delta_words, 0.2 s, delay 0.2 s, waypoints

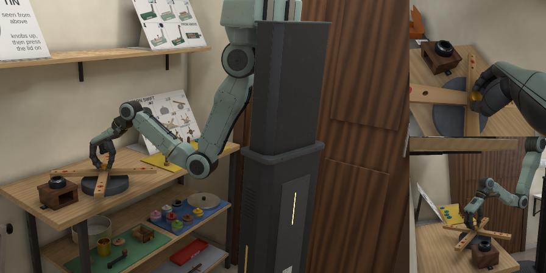R -396 584 1423, 1 100 0, -96 1 27, 24, tips 18 31 148, 30 74 149, 8 75 149, -13 50 70. Base. Camera 1504, 1 30 95, 100 -2 0

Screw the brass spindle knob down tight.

R left 3 away 2 cw 36 close 15t504521495i499494498m500493498r500501497 B499500500
